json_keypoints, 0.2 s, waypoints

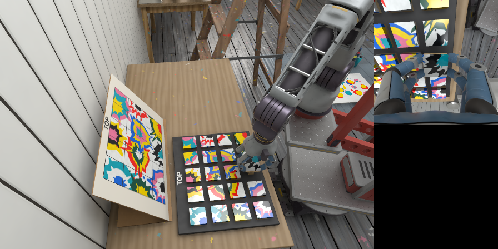R 555 389 69, 1 1 -100, -96 -28 -1, 45, tips 19 -31 146, 18 30 146, -18 30 146, -18 -31 146. Camera 684 802 746, 14 -61 -78, -98 -22 -1
{"arm": {"points": [554.2, 388.0, 189.5, 586.2, 398.2, 69.7, 523.7, 380.2, 69.2], "thumb": [18.6, -30.8, 146.3], "index": [18.4, 30.3, 146.3], "middle": [-18.4, 30.2, 146.3], "ring": [-18.4, -30.9, 146.3]}}

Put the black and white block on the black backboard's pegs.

{"arm": {"points": [549.6, 392.6, 189.0, 574.1, 401.9, 69.1, 525.0, 386.3, 68.9], "thumb": [18.6, -21.4, 144.1], "index": [18.4, 16.4, 142.7], "middle": [-18.4, 16.7, 143.3], "ring": [-18.4, -16.7, 143.1]}}
